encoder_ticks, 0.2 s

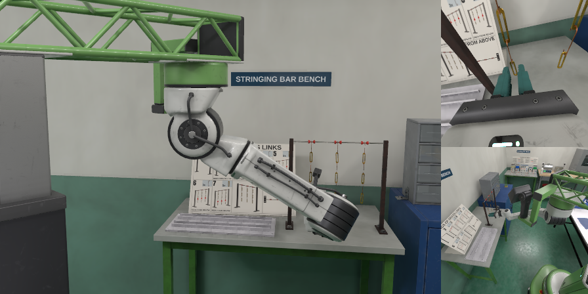R joints 49 59 -106 87 -32 -9 -87, 983 133 925, 77 58 -26, 61 -80 0, 18. Torso joints 429. Base. Camera -325 -743 1337, 69 71 -14, 71 -70 0
2608,2719,840,3035,1685,1947,1056,18,429,0,0,2048

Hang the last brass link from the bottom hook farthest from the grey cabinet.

2650,2734,815,3079,1683,1940,1061,18,429,0,0,2048
